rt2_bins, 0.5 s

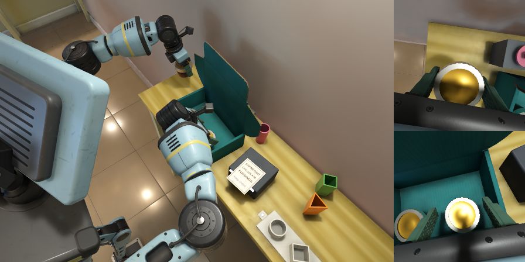R 595 55 90, 53 0 -85, -1 -100 0, 85. L 689 373 102, 24 0 -97, -2 -100 -1, 74. Base. Camera 357 -354 814, 24 50 -83, 85 -52 -7

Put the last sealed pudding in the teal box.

0 156 90 203 148 142 169 23 108 47 144 128 128 128 97 128 128 128
